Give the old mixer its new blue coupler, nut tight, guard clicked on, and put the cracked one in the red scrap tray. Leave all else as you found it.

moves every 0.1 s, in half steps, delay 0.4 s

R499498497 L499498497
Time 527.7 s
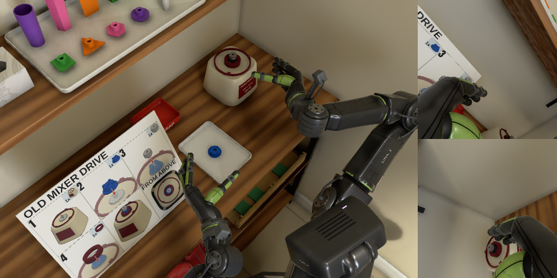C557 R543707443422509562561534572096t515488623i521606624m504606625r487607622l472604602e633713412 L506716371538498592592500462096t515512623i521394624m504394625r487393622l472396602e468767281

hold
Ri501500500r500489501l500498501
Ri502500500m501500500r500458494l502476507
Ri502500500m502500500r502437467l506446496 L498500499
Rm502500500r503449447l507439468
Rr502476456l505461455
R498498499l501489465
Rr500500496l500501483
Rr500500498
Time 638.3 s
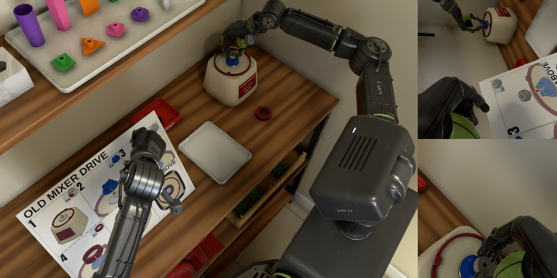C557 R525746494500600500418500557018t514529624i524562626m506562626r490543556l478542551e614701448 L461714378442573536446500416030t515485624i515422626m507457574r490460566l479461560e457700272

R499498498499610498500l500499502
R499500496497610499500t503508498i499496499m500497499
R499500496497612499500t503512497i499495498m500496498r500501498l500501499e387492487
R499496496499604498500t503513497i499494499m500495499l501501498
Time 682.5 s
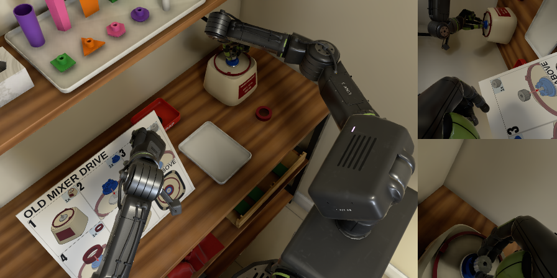C557 R525746494500600500574500567017t514531624i524562625m506562625r490542556l478541551e577702445 L461714378442573536446500416030t515485624i515422626m507457574r490460566l479461560e457699272

R503496498500500500500
hold
hold
hold
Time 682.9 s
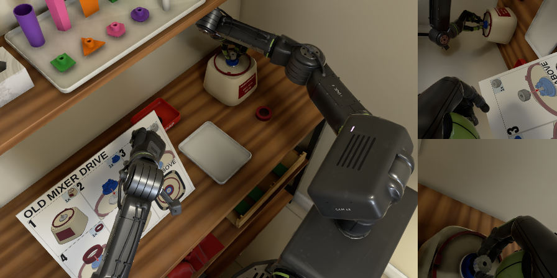C557 R525746494500600500587500550017t514531624i524562625m506562625r490542556l478542551e569702442 L461714378442573536446500416030t515485624i515422626m507457574r490460566l479461560e457699272

R502498496500500500500
Rt502515495m500495498r500501499
hold
hold
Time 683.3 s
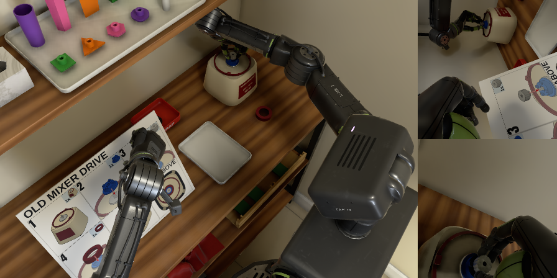C557 R525746494500600500587500549017t514531624i524562625m506562625r490542556l478542551e569702442 L461714378442573537446500416030t515485624i515422626m507457574r490460566l479461560e457699272

R503498498500494500500t502513496
R505498497500484500500t501506498i499497499m500498499
R503498498501452502500t500499500i500501500m500501500
R503496498501420502500t499498500i500503500m500503500
R503496498500402500500t499496500i500504500m500504500
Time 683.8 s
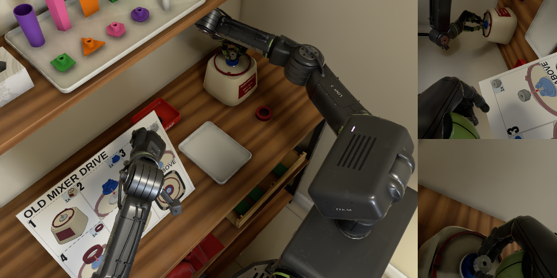C557 R525746494500600500588500548016t515531624i524562625m506562625r490543556l478542551e568702442 L461714378442573537446500416030t515485624i515422626m507457574r490460566l479461560e457699272

R502498499500396500500t499493500i500507500m500507500r500499502l500499501e600500519
R499498498501392502500r500498506l501498505
R499496498501390502500t500497500r500499504l500499504
R501496497500392500500r500497504l500499503
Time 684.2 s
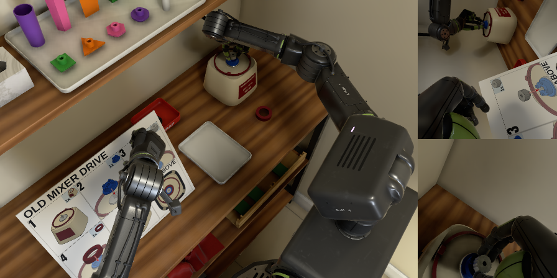C557 R525746494500600501566499575020t516529624i524564625m506564625r490543556l478542551e580703446 L461714378443573537446500416030t515485624i515422626m507457574r490460566l478461560e457699272

R501496497501394502500r500498504l500500502e570500496
R499496498501400502500
R500494500501410502500l501500502
R500496500502414503500i499500500r500500502
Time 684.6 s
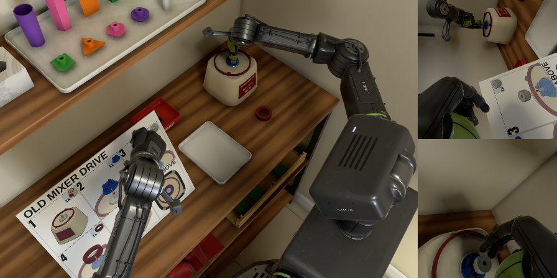C557 R525747494501600500492500600033t514523624i524571625m506570625r490541560l478540555e602704449 L461714378442573537446500416030t515485624i515422626m507457574r490460566l479461560e457700272

R500496500502416503500l500500502
R500496500501418502500r500501501l500500502
R501496497500416500500r500501501
R501496497502416499500
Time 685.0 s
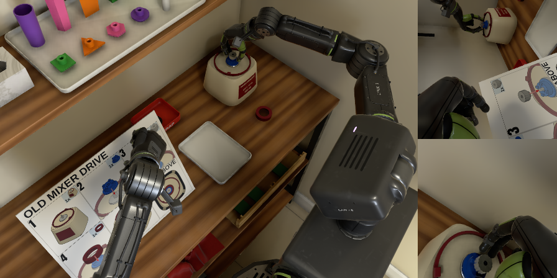C557 R525747494501600500426501567033t515523624i524571625m506571625r490539564l478540557e613705448 L461714378442573537446500416030t515485624i515422626m507457574r490460566l479461560e457700272

R498498497503418501500
R499498496501444502500
hold
R502496496502496499500
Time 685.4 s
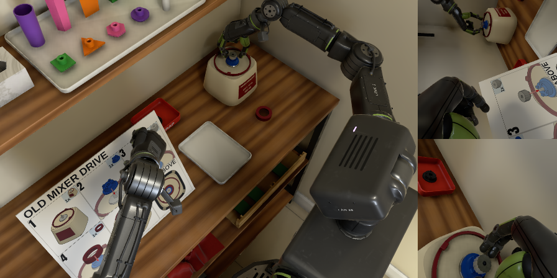C557 R525746494501600500400501510033t515523624i523571625m506571625r490540566l478540559e608707449 L461714378442573536446500416030t515485624i515422626m507457574r490460566l479461560e457700272

hold
Rt500502500i500497500m500497500
R501498497500502500500t500509500i500491500m500496500
R501498497500504500500i500496500m500496500
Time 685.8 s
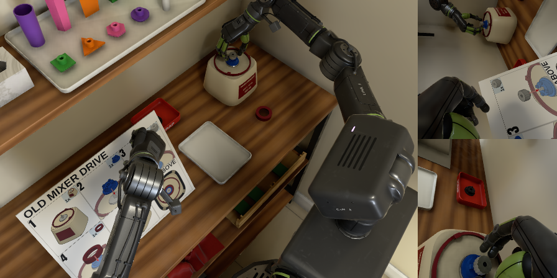C557 R525747494500600500405499469033t515523624i523571625m506571625r490540566l479540559e596707449 L461714378442573536446500416030t515485624i515422626m507457574r490460566l479461560e457700272

R501496497500506500500t500503500i500495500m500496500
R501496497500506500500t500497500i500497500m500496500
R501496497500508500500m500496500e507494500
R501496497500512500500t501504499i500499499m500500499
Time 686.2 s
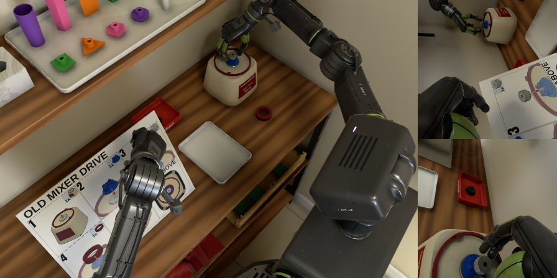C557 R525746494500600500405500469028t515525624i523568625m506568625r490540566l479540559e595707449 L461714378442573537446500416030t515485624i515422626m507457574r490460566l479461560e457700272

R501496497500538500500t501511498i499497499m500498499r500500497l500500498
R502498496500570500500t502515497i499495498m500496498
R502496496501584502500t502510498i499496499m500497499l501500497
R499496496499584503500t502510497i499494498r500500497
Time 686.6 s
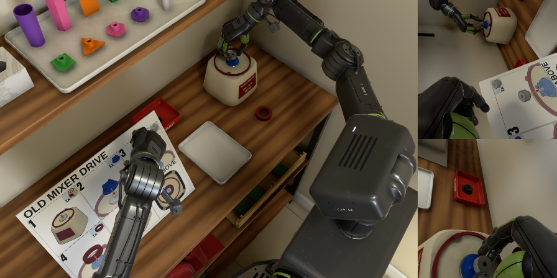C557 R525746494500600500403500474022t514527624i524563626m506564625r490540566l479540559e597706449 L461714378442573536446500416030t515485624i515422626m507457574r490460566l479461560e457699272

R499496496498582501500t502511497i499492498m499495498l501501498
R499496496498580501500t502513496m499494498r500500497l500500498e510484501
R498496497499566503500t502513496r500500497l500500498
R499496498499536503500t503515496i499491498m500493498l500500498
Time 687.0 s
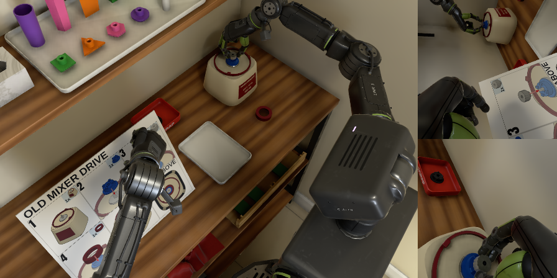C557 R525746494501600501402501518018t514531624i523564625m507564624r490540563l479540557e610706449 L461714378442573537446500416030t515485624i515422626m507457574r490460566l479461560e457699272

R501496497500510500500r500501497l500501498
hold
hold
Rr499501499l500501498
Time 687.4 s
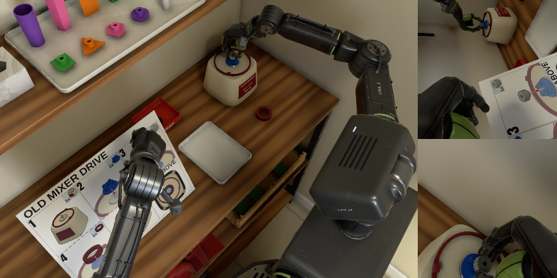C557 R525747494500600500427500569017t514530624i523563625m506563624r491540560l479540554e614704448 L461714378442573536446500416030t515485624i515422626m507457574r490460566l479461560e457700272

hold
R498496497
Rt504516495i498492497r500501499
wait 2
R499496496500502500500t504519494i499491497m500493497r500501500
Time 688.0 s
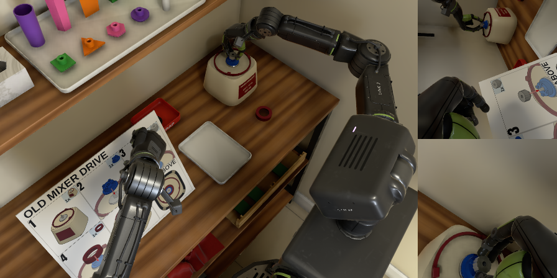C557 R525746494500600500431500572017t514530624i524562626m506563625r490542557l478542551e614704448 L461714378442573537446500416030t515485624i515422626m507457574r490460566l479461560e457700272

R499496496500508500500t505526490i498488495m500490495
R499496496500526500500t505527490i498487495m499489495
R499496496500546500500t505528490i498486495m499488495
R499496496500554500500
R501496497500556500500
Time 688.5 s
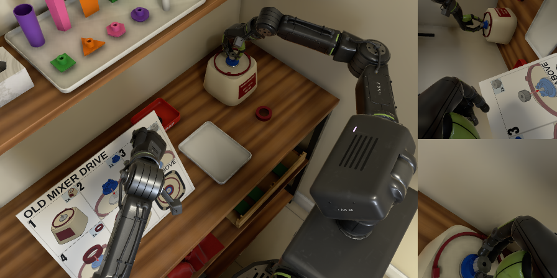C557 R525746494500600500431500572017t514530624i523562625m506562625r490542556l478542551e614704448 L461714378442573537446500416030t515485624i515422626m507457574r490460566l479461560e457700272

R501496497500556500500m500487494
R501498497500556500500
R501498497498556501500e451492502 Le501500504
R501498497497554499500
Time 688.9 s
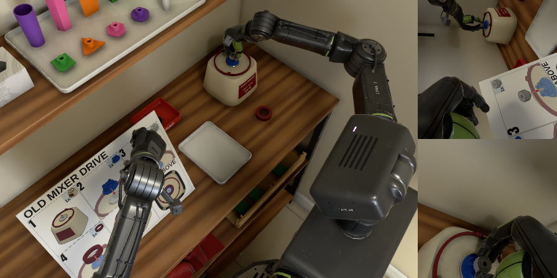C557 R525746494500600500455500589016t514531624i524562625m506563625r490543556l478542551e610704449 L461714378442573536446500416030t515485624i515422626m507457574r490460566l479461560e457700272

R501496497499534498500
hold
hold
hold
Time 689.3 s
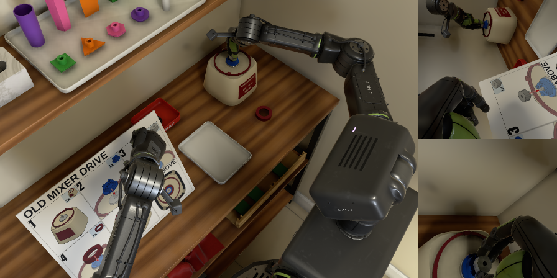C557 R525746494499600500495500600016t513532624i524561625m506563624r490543556l478542551e602703449 L461714378442573536446500416030t515485624i515422626m507457574r490460566l478461560e457700272

Rt507526489i497486495
hold
hold
hold
R502496499500502500500
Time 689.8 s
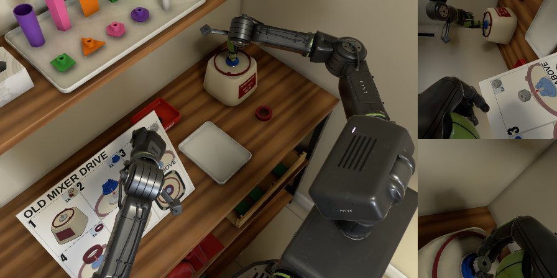C557 R525746494500600500510500599016t513532624i524562625m506563624r490543556l478542551e598702449 L461714378442573537446500416030t515485624i515422626m507457574r490460566l479461560e457700272

R502496499500508500500
R501496497500528500500
R501498497500546500500
R501498497500554500500
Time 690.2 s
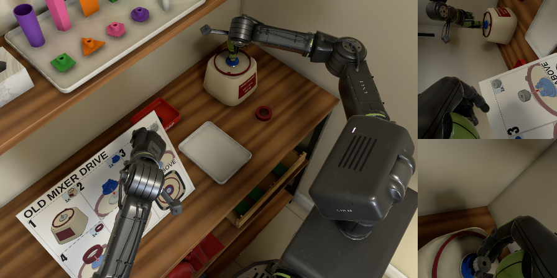C557 R525746494500600500510500599016t515532624i524562625m506562624r490543556l478542551e598702449 L461714378442573537446500416030t515485624i515422626m507457574r490460566l479461560e457700272

R501498497500556500500
R501498497500556500500
R502498499499556498500
R502498499499556498500e435492479
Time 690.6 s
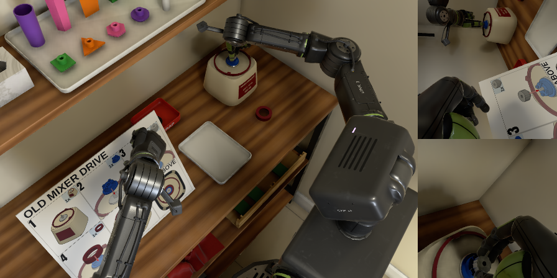C557 R525746494500600500529500596016t515531624i524562625m506562624r490543556l478542551e592703449 L461714378442573536446500416030t515485624i515422626m507457574r490460566l479461560e457700272

R502498496500552500500
R502498496500532500500
hold
hold
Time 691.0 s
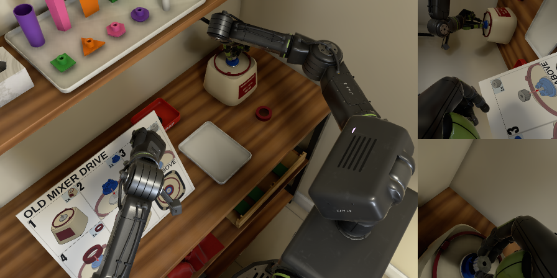C557 R525746494500600500566500575016t514531624i524561625m506562624r490543556l478542551e580703446 L461714378442573536446500416030t515485624i515422626m507457574r490460566l479461560e457700272

R505498497500498500500t507520493i497489496m500490496
R503498498500496500500t502507498i499496499m500497499
R503498498500494500500t500499500i500501500m500501500
R502498496500488500500t500497500i500503500m500503500
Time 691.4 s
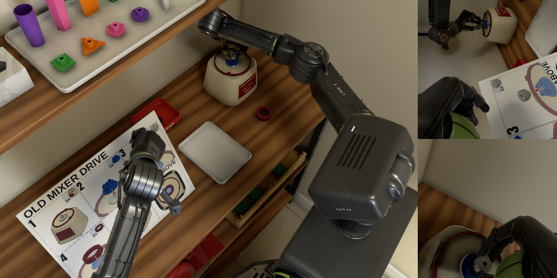C557 R525746494500600500583500556015t513532624i524561625m506562624r490543556l478542551e572702443 L461714378442573536446500416030t515485624i515422626m507457574r490460566l479461560e457699272

R503498498500456500500t500496500i500505500m500505500
R502496499500418500500t501492500i500509500m500509500r500498503l500498504
R502496499501400502500t502494500i499508500r500497504l500499503
R502496499501394502500i499504500m500503500r500498506l501498506e602498516 Le499504503
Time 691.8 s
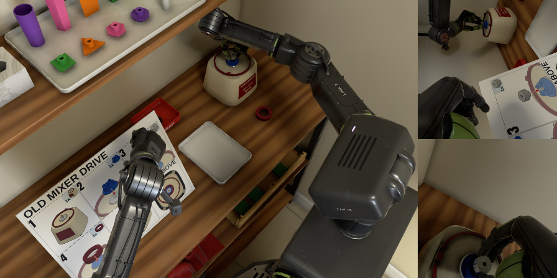C557 R525746494500600500581500558018t512530624i525562625m506563625r490543556l478542551e573702444 L461714378442573537446500416030t515485624i515422626m507457574r490460566l479461560e457699272

R502496499501392502500
R501496497501394502500m500499501l500500503
R501496497503428501500t501500501r500500502l500500502
R499494498501472502500r500500502l500500502
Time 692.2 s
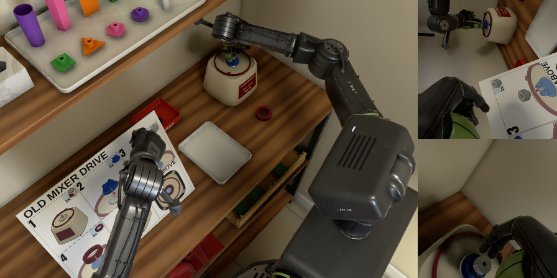C557 R525746494500600500541500591033t513523624i524571625m506571625r490541559l478540553e589703448 L461714378442573537446500416030t515485624i515422626m507457574r490460566l479461560e457699272

Rr500500502
Rr500500502
R501498497t500504500i500497500m500496500
R502498499500502500500t500513500i500489500m500488500
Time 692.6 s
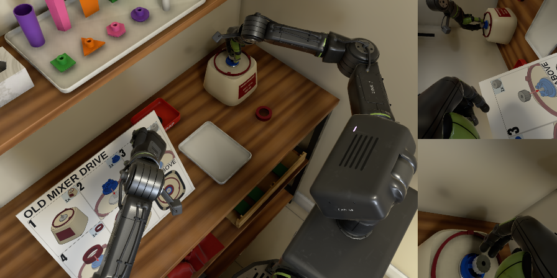C557 R525746494501600501471500596035t514522624i524571625m506571625r490540563l478540557e607703449 L461714378442573537446500416030t515485624i515422626m507457574r490460566l479461560e457700272

R502500499500504500500i500488500m500488500
R501500497500506500500t500506499i500498500m500497499
R501500497500506500500t501514495i499497498m500497497r500500498l500500499
R499500498500508500500t503523490i498492496m499492494r500500497l501500497
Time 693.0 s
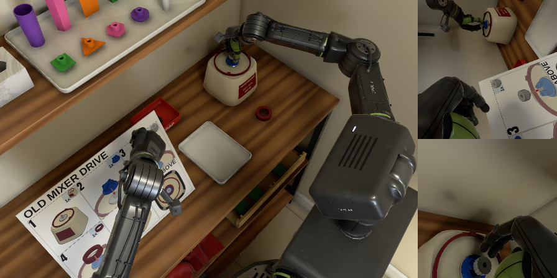C557 R525746494500600500469500595033t515523625i524571625m506571626r490540566l479539559e607703449 L461714378442573536446500416030t515485624i515422626m507457574r490460566l479461560e457700272

R500498500500512500500t503526490i498489496m499489495
R500496500500522500500t504527490i498488496m499488495r500500497
R500496500500536500500t505526490r500500497l500500498
R500496500500544500500l500500498e462492501
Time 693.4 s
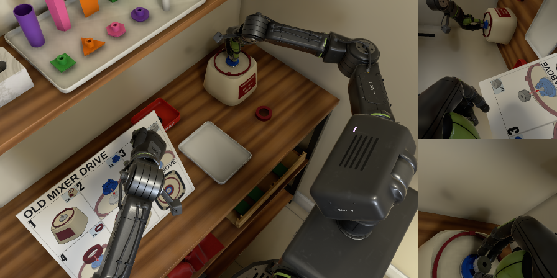C557 R525746494500600500472500596019t515529625i524564626m506563626r490540566l479539559e606703449 L461714378442573537446500416030t515485624i515422626m507457574r490460566l479461560e457700272

R502496499500546500500t508526490r500500497l500501498
R502496499500546500500l500501498
R503496498500546500500t510527490r500501497l500501498
R503496498500546500500
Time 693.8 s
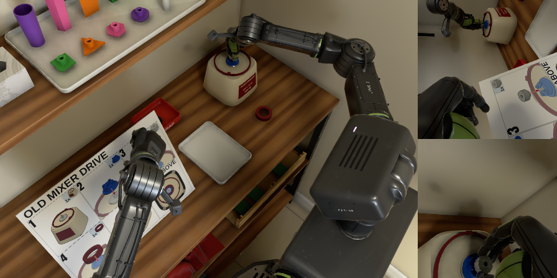C557 R525747494500600499489501599016t511532624i523562624m505562624r490540562l479539556e603704449 L461714378442573536446500416030t515485624i515422626m507457574r490460566l479461560e457700272

R503498498500544500500l500501498
R505498497500530500500i499491497m500486494r499501499
hold
hold
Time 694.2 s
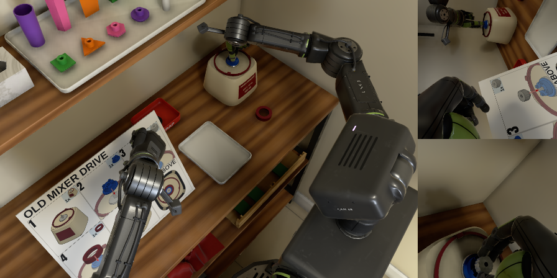C557 R524746494500600500523500597016t511531624i523561624m505563625r490540559l479540553e594703449 L461714378442573536446500416030t515485624i515422626m507457574r490460566l479461560e457699272

R505498497499504498500t509526490m499484494r500501499
R505498497499508498500
R505498497500520500500
R506498498500532500500
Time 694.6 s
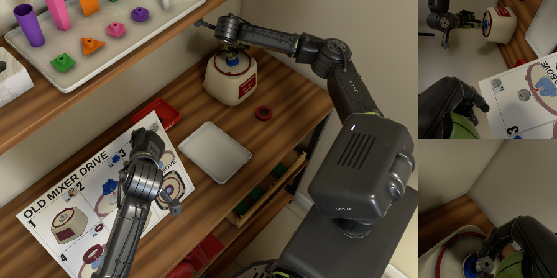C557 R524746494499600500543500590015t512532624i524560624m506564625r490542557l478541551e588703448 L460714378442573536446500416030t515485624i515422626m507457574r490460566l479461560e457699272

R505498497499538498500e457494490 Le501502504
R505498497499538498500t511526490m500485493r500501500
R505496497500524500500
hold
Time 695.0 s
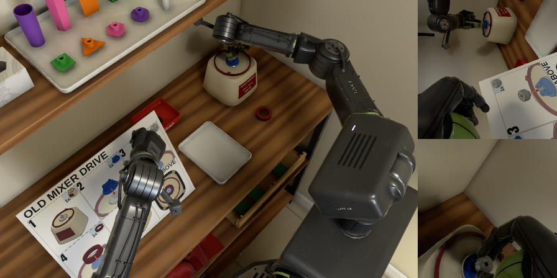C557 R524746494500600500550500587015t512533624i524560624m506564625r490542556l478541551e586703448 L461714378442573537446500416030t515485624i515422626m507457574r490460566l479461560e457699272

R507498496
Rt513525490i497491497
Rt510519493i498493498m499488495
R505496497t503507498i499497499m500496498
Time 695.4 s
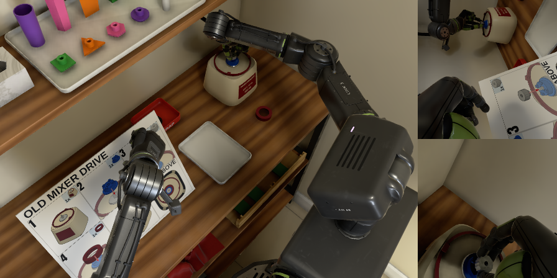C557 R524746494500600500569500573014t511533624i525560624m506564625r490543556l478541551e579702446 L460714378442573536446500416030t515485624i515422626m507457574r490460566l479461560e457699272

R506494498t500499500i500501500m500501500
R505492497t500497500i500503500m500503500
R505486497t500496500i500505500m500505500
R502476496t502483500i501518500m500516500r500498503l500500503
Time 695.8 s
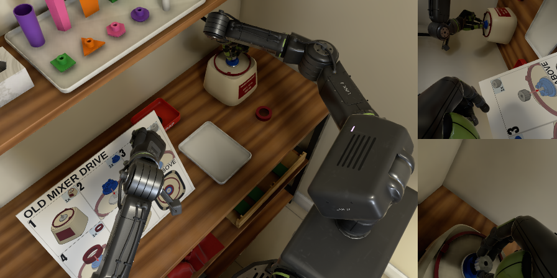C557 R524746494500600501569500572015t512533624i525561624m507564625r490543556l478541551e579702446 L461714378442573537446500416030t515485624i515422626m507457574r490460566l479461560e457699272

R502470496t503469499i499530500m500526500r500499503l500499503
R509472492500496500500t503475500i498524500m500521500r500498507l501498506
R522476483500490500500t502487500i498512500r500500504
R547482466500482500500r500500504l500500503e571488515
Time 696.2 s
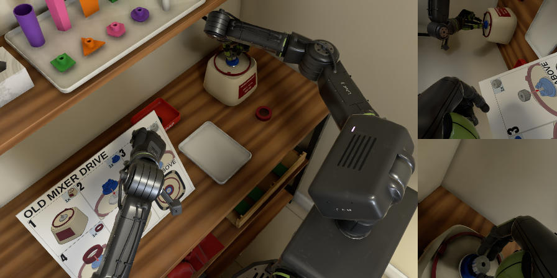C557 R525745494500600500569500572022t511529624i526564625m507567625r490543556l478541551e579702446 L461714378442573537446500416030t515485624i515422626m507457574r490460566l479461560e457699272

R569492449500472500500r500500502l500500502e607486515
R583502437500466500500r500500502l500500502e619500509
R584512431500460500500e624510498
R568538433497458499500r500499501e607518491
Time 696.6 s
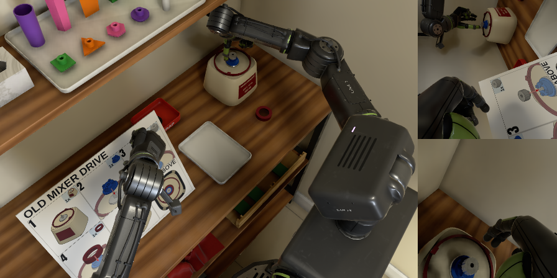C557 R527739493500600500567500574075t514501624i524592625m507591625r490541562l479539557e583700447 L461714378442573537446500416030t515485624i515422626m507457574r490460566l479461560e457699272

R547564437497460499500r500499501e585522486
R529586439499458498500
R517598443499460498500
R513594451500466500500
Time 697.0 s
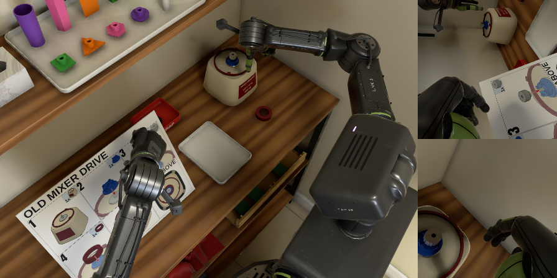C557 R542739482500600501550499587075t515502624i524592625m507592625r490541565l478539559e609699449 L461714378442573537446500416030t515485624i515422626m507457574r490460566l478461560e457699272

R509580460500472500500
R507556474500482500500
R504532488500492500500
R501514494
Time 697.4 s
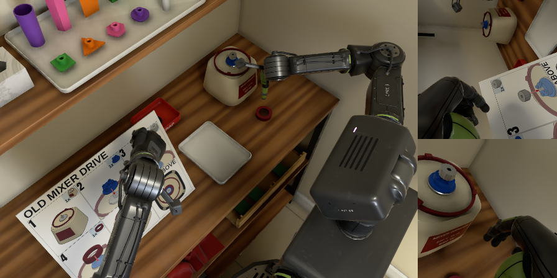C557 R552758467500600500517500599075t515502624i524592625m507592625r490540566l478540559e624705446 L461714378442573536446500416030t515485624i515422626m507457574r490460566l479461560e457699272

R501502497
hold
hold
R501508497
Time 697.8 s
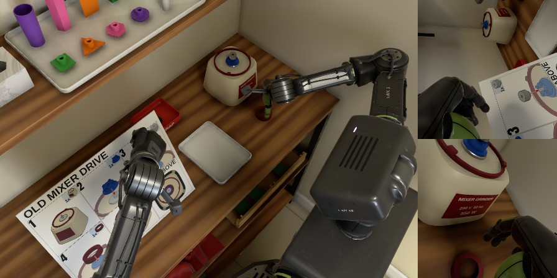C557 R553772462500600500502500600075t515502624i524592625m507592625r490540566l478540559e628708445 L461714378442573537446500416030t515485624i515422626m507457574r490460566l479461560e457699272

R500518500500498500500
R500526500
R501528502
R500526500
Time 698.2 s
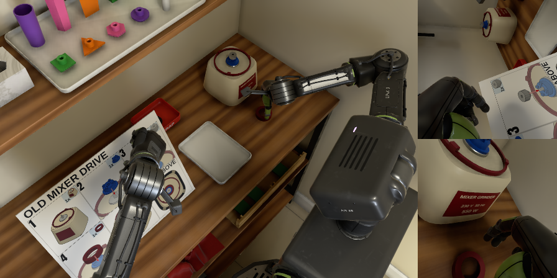C557 R553773462500600500502500600075t515502624i524592625m507592625r490540566l478540559e628708445 L461714378442573537446500416030t515485624i515422626m507457574r490460566l479461560e457699272

R502520499
R501514497
R501510497
hold
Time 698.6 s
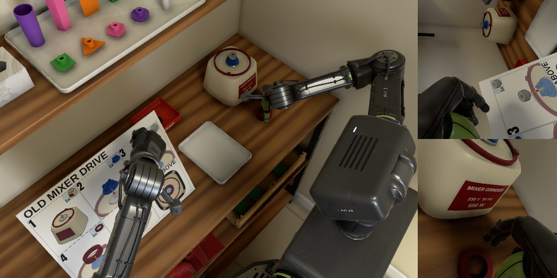C557 R553779462501600500501500600075t515502624i524592625m507592625r490540566l478540559e627710445 L461714378442573536446500416030t515485624i515422626m507457574r490460566l479461560e457699272

hold
hold
Rt500511500i500488500m500488500
hold
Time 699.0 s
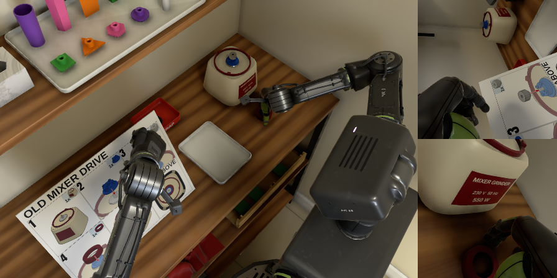C557 R553782462500600500501500600075t515502624i524592625m507592625r490540566l478540559e626711445 L461714378442573537446500416030t515485624i515422626m507457574r490460566l479461560e457699272

Rt500511500i500488500m500488500
Rt500510500i500488500m500488500
Rt500505500i500489500m500488500
Rt501515498i499494499m499494498r500500499l500500499
Rt503534492i498489497m499489495r500500497l500500497
Rt505548484i497483495m499483492l501500497
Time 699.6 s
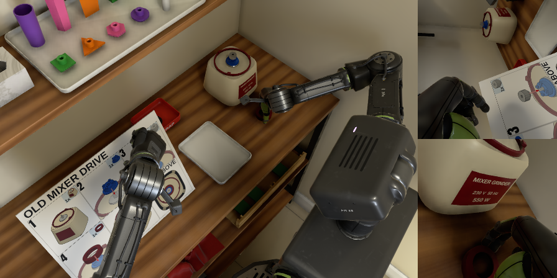C557 R553782462500600500501500600055t515511625i524581625m507581625r490540566l478540559e626711445 L461714378442573536446500416030t515485624i515422626m507457574r490460566l479461560e457699272

R501496497t504544486i498480495r500500497
R501492497t504545485i497475494m499475492r500500497l501501498
R501484497l500501498
R501476497t504545484r500500497l500500498
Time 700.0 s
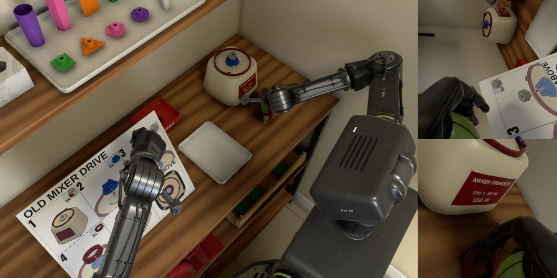C557 R553782462500600500501500600049t515513624i524577625m506577625r490540564l478540558e626711445 L461714378442573536446500416030t515485624i515422626m507457574r490460566l479461560e457699272

R500462500499498503500r500500497l500500498
R500450500498496501500
R497428502500492500500m501477492r500501498l500501498
R493404507502486499500
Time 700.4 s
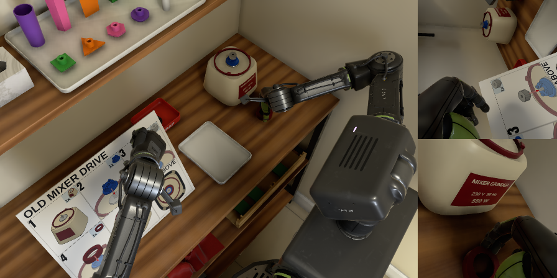C557 R553781462500600500501500600048t515514624i524577625m505577625r490540561l479540555e627710445 L461714378442573536446500416030t515485624i515422626m507457574r490460566l479461560e457699272

R491388511500482500500
R489380512500482500500r499501499l500501499
R485384517500482500500
R475402527500480500500e486476505
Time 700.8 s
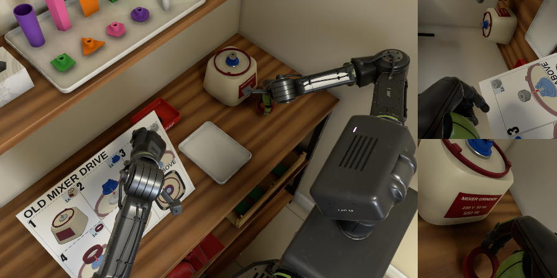C557 R553770463500600500498500600048t515514624i523576625m505577625r490540558l479540553e630708444 L461714378442573536446500416030t515485624i515422626m507457574r490460566l479461560e457699272

R459428547500480500500r500501499e469480511
R441460566501480502500e451486516
R431486580501482502500
R426498586503482501500
